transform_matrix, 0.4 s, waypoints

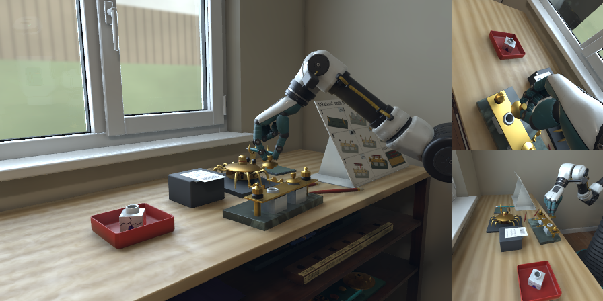R 571 -296 158, 0 0 -100, 99 14 0, 3, tips 15 38 124, 24 61 126, 6 52 123, -10 43 56, -22 42 51. Base. Camera 383 517 317, 34 -92 -18, -94 -34 -2
matrix: -0.139 0.990 0.002 0.571 0.990 0.139 0.004 -0.296 0.004 0.002 -1.000 0.158; gripper: 0.003; thumb: 0.015 0.038 0.124; index: 0.024 0.061 0.126; middle: 0.006 0.052 0.123; ring: -0.010 0.043 0.056; little: -0.022 0.042 0.051
base: 0.000 0.000 0.000

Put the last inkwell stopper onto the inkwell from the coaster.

matrix: -0.042 0.999 -0.003 0.570 0.999 0.042 -0.001 -0.305 -0.001 -0.003 -1.000 0.118; gripper: 0.000; thumb: 0.017 0.048 0.121; index: 0.022 0.052 0.123; middle: 0.006 0.052 0.124; little: -0.021 0.041 0.052
base: 0.000 -0.001 0.000
